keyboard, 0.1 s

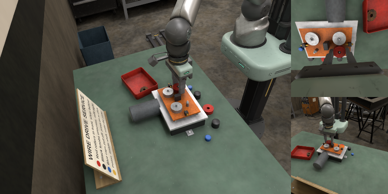R 57 556 583, 0 100 0, -36 0 93, 39. Camera 648, -8 71 70, 99 12 0

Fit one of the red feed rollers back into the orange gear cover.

> f2 x39
